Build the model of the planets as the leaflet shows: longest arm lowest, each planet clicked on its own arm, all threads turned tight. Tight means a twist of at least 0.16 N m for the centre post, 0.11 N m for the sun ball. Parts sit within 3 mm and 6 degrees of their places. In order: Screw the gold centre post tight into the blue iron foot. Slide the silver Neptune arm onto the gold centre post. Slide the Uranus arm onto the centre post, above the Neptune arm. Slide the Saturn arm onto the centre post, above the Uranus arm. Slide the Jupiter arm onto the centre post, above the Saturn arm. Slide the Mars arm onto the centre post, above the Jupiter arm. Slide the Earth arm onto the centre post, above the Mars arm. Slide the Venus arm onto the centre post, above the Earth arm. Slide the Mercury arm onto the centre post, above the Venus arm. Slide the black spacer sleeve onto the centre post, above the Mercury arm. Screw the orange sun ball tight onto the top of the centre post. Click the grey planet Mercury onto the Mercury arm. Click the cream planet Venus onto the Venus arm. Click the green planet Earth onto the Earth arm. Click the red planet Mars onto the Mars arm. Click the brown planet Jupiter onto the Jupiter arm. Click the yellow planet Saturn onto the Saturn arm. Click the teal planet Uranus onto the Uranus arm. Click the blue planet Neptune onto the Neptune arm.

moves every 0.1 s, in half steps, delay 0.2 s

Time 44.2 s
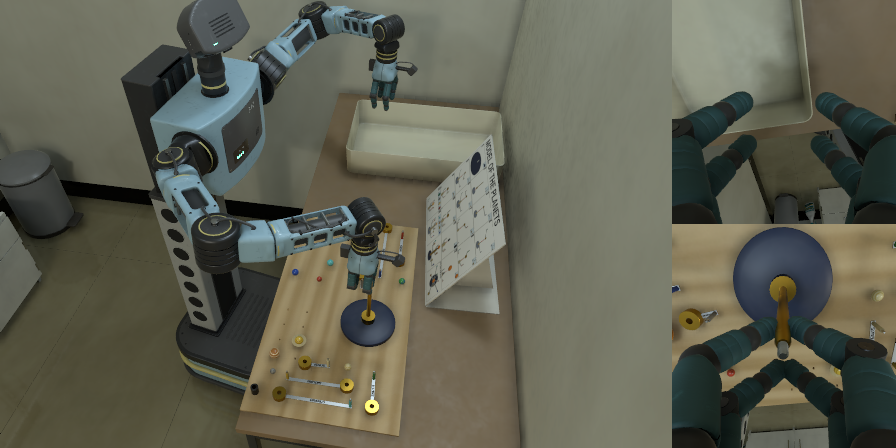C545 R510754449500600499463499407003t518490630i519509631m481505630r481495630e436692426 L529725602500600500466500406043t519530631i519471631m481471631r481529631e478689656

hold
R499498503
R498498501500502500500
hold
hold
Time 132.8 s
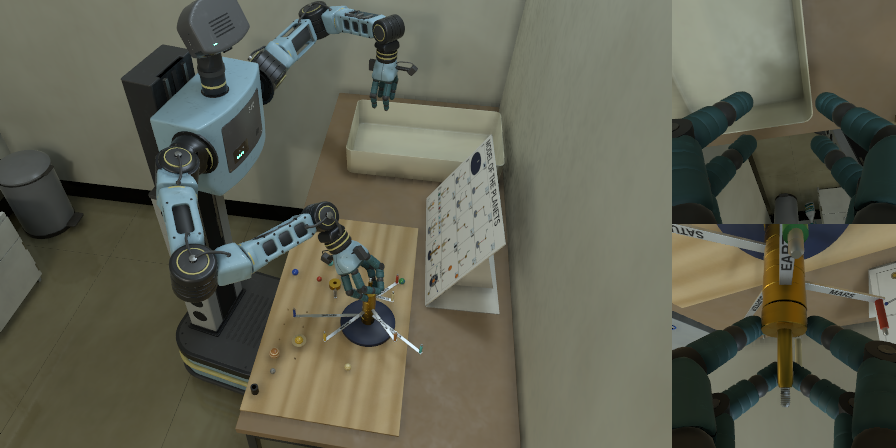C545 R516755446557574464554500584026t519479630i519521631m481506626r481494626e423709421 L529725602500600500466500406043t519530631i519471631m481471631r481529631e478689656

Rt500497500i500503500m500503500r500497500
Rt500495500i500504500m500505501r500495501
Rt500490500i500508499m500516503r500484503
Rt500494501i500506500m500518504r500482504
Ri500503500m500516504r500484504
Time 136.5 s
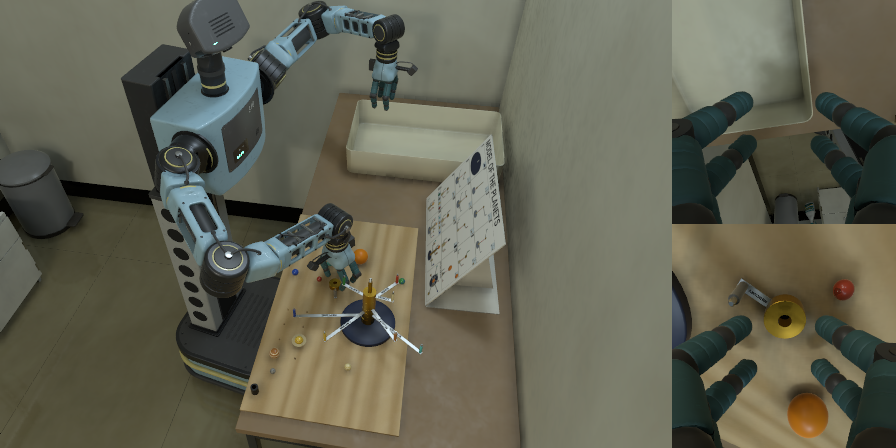C545 R497785480506600505436500577043t519470631i519530631m481529631r481470631e436715428 L529725602500600500466500406043t519530631i519471631m481471631r481529631e478688656

R497504499
hold
hold
Rt500506500i500494500m500495500r500505500
Rt500512500i500488500m500489500r500511500
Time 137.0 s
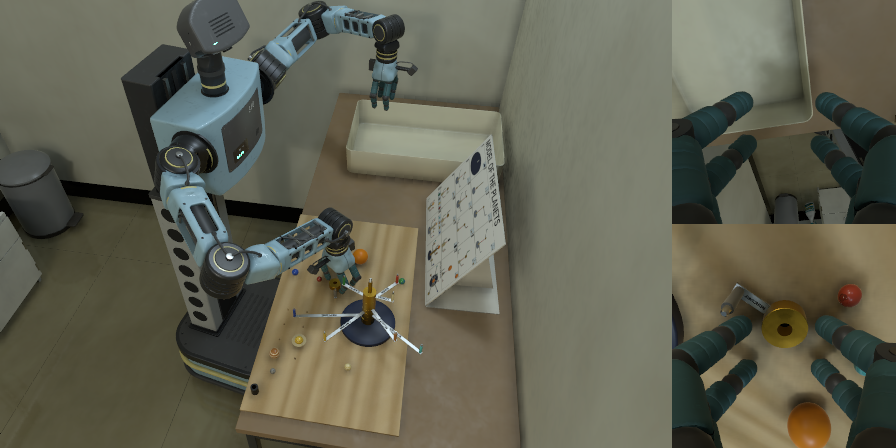C545 R497787480507600506436500577043t519470631i519530631m481529631r481470631e436716428 L529725602500600500466500406043t519530631i519471631m481471631r481529631e478688656

Rt500513500i500488500m500489500r500511500
Rt500508500i500489500m500489500r500511500
Rt500503498i500494498m500497499r500503499
Rt500509496i500485494m500491496r500509496
Rt500516493i500476489m500484492r500516492
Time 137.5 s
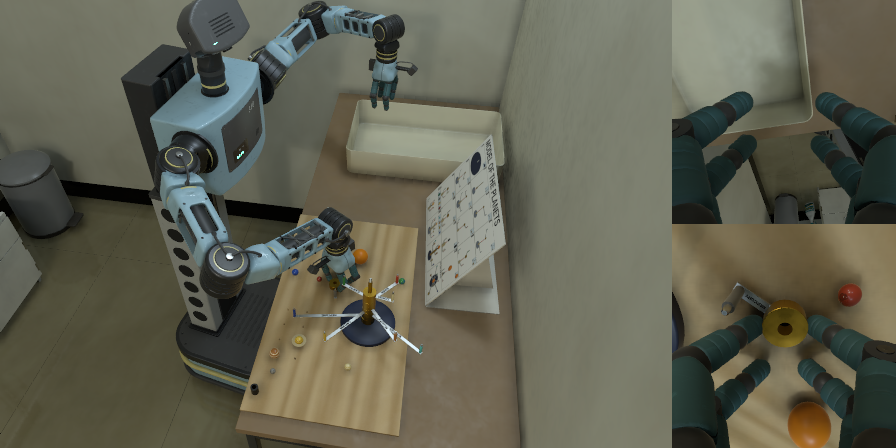C545 R497787480507600506436500577028t519479632i519523632m481517631r481482631e436716428 L529725602500600500466500406043t519530631i519471631m481471631r481529631e478688656

Rt500517493i500475489m500483492r500517492
R498496501t500518493i500473489m500487494r500513494
R500484500m500492497r500508497
R503466498500498500500t499517494
R514434493498496501500
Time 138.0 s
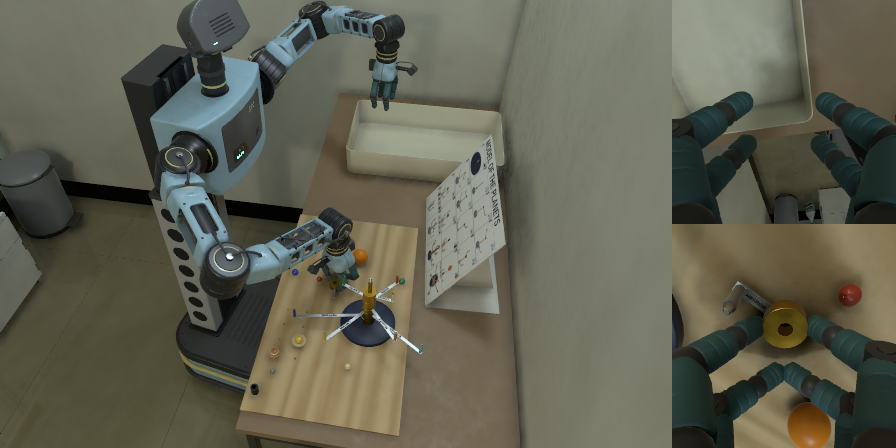C545 R497787481507600506436500577025t519480630i519522631m481506625r481494625e436716428 L529725602500600500466500406043t519530631i519471631m481471631r481529631e478688656

R525404488497494502500e516458499
R538376482497494502500e523444502
R544362475497494502500
R548356470497494502500
R548356463498492501500
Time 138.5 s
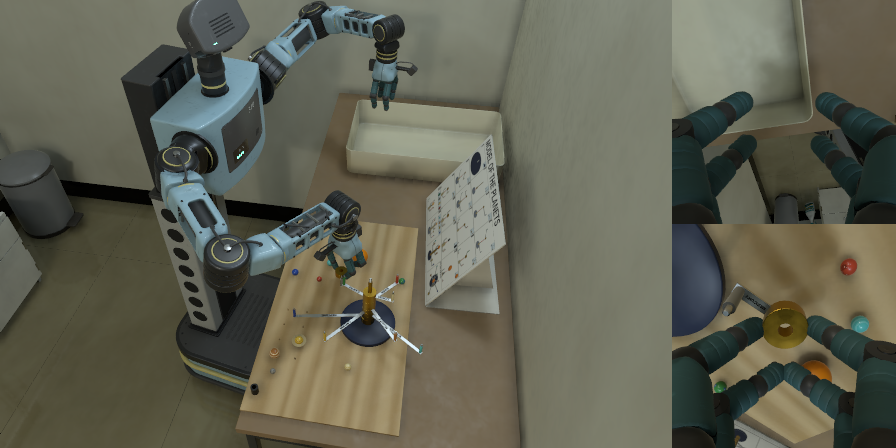C545 R502769478506600505434500575026t518480630i519522631m481506626r481494626e438710428 L529725602500600500466500406043t519530631i519471631m481471631r481529631e478689656

R549364448500490500500
R550380430502488499500
R549416412503486498500
R546454404503484498500
R536490421501486497500
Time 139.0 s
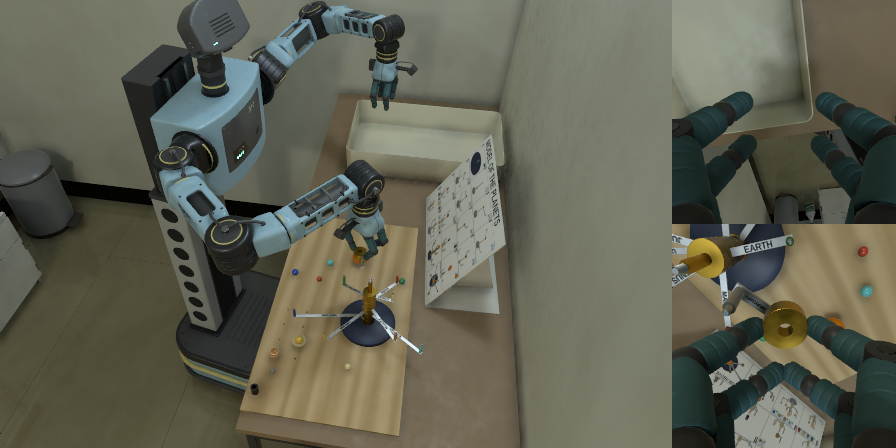C545 R513741468505600505429500570025t518480630i519522631m481506626r481494626e443698430 L529725603500600500466500406043t519530631i519471631m481471631r481529631e478689656

R521512445499490498500
R508516473
R501510490499498498500
R498502497
Re500494500
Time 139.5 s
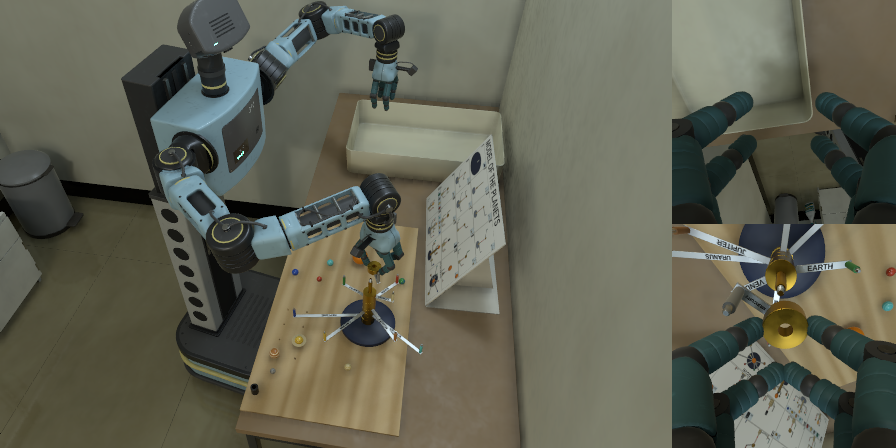C545 R519739454505600507423500564025t518480630i519522631m481506626r481494626e443697430 L529725602500600500466500406043t519530631i519471631m481471631r481529631e478689656

Rt501517494i499473488
Ri499473488
Ri499473488
Ri499473488
R493498493i499473488
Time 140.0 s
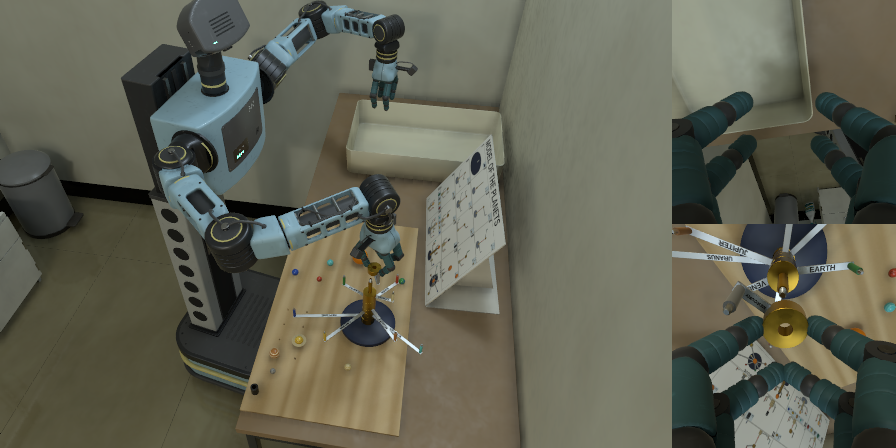C545 R519739454506600507423500564025t519480630i519522631m481506626r481494626e443697430 L529725602500600500466500406043t519530631i519471631m481471631r481529631e478688656

R488500486i499473488
R485506481i499473488
R486512483i499473488
R491520490i499473488
R495526496i499473488
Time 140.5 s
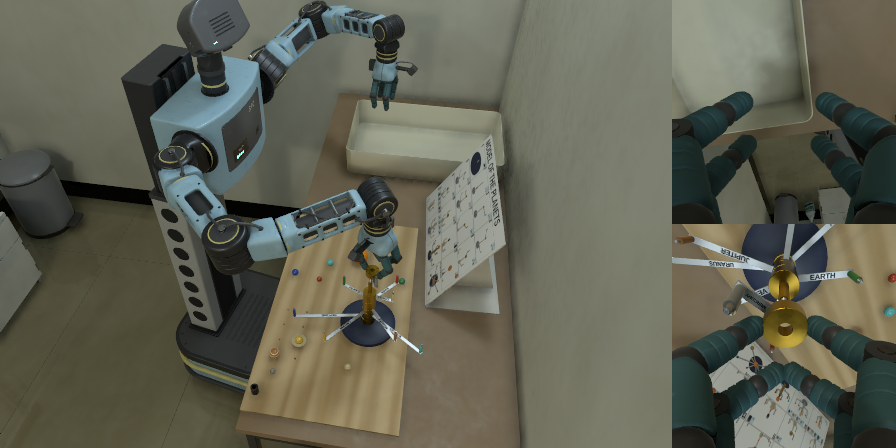C545 R518740452506600507423500564025t519480630i519522631m481506626r481494626e442697429 L529725602500600500466500406043t519530631i519471631m481471631r481529631e478688656

R497530499i499473488
R497534499i499473488
R497544499
R497552499
R497546499
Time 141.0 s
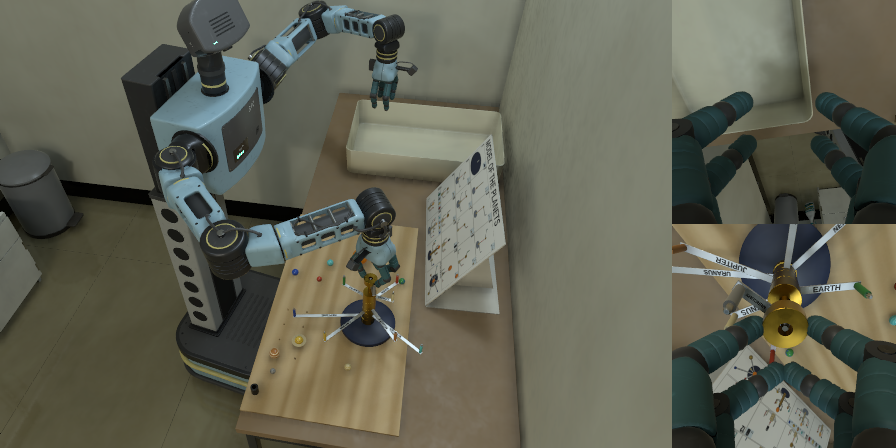C545 R517746451506600507423500564025t519480630i519522631m481506626r481494626e440699428 L529725602500600500466500406043t519530631i519471631m481471631r481529631e478688656

R497532499
R497516499
hold
hold
hold
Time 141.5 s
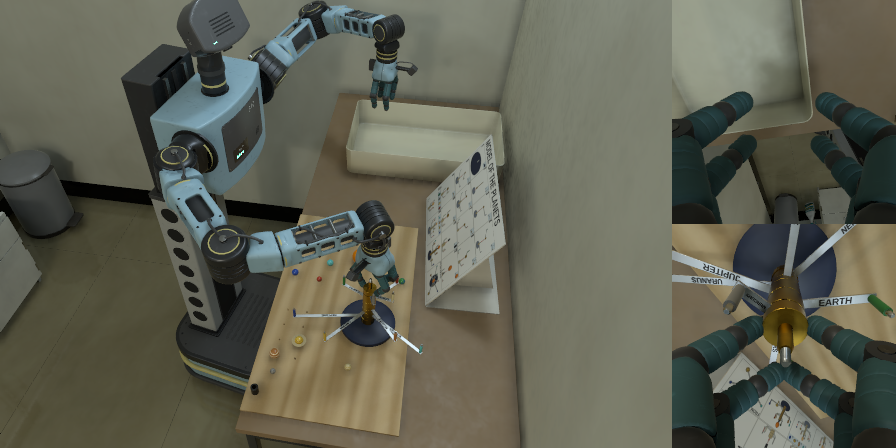C545 R517754451506600507423500564025t519480630i519522631m481506626r481494626e440703428 L529725602500600500466500406043t519530631i519471631m481471631r481529631e478688656

Rt500512496i499479492m500494497r500506497
Rt500504499i500493498m500498499r500502499
Rt500499500i500501500m500501500r500499500
Rt500497500i500503500m500503500r500497500
Rt500495500i500505500m500505501r500495501
Rt500490500i500509500m500516503r500484503
Rt500493500i500506500m500518504r500482504
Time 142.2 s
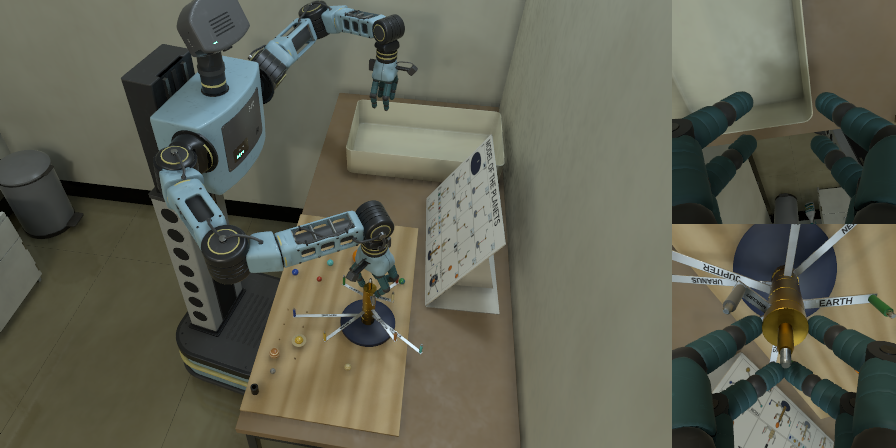C545 R517754451506600507423500564030t519478631i519524631m481507626r481492626e440703428 L529725602500600500466500406043t519530631i519471631m481471631r481529631e478688656

Rt499497500i500502499m500516503r500484503
Ri500499500m500510502
Ri500499500r500495501
Rm500503501r500497501
hold
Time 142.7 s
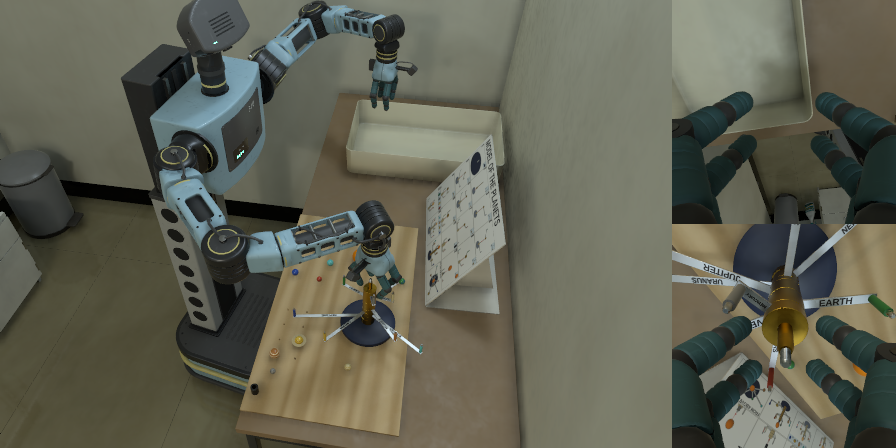C545 R517754451506600507423500564043t519470631i519530631m481526630r481474630e440703428 L529725602500600500466500406043t519530631i519471631m481471631r481529631e478688656

R497496499
R497486499m500501500
R497470499
R491450497502502499500
R482438491503508498500e482474488
R458438477509520492500
